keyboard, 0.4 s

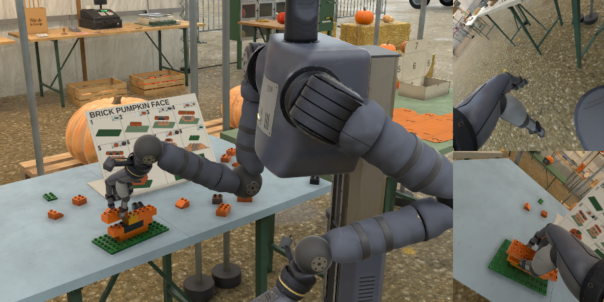R -292 633 1304, -7 100 -6, -72 -1 70, 14, tips 15 27 124, 15 67 125, 7 45 63, -11 43 55, -22 42 50. L 69 728 890, 6 100 3, 97 -6 24, 96, tips 15 12 123, 21 -106 124, 4 -106 125, -13 -107 122, -28 -104 102. Base. Camera 1523, 0 34 94, 100 0 0

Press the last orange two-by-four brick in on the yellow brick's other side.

R> a1 f10 s1 x13
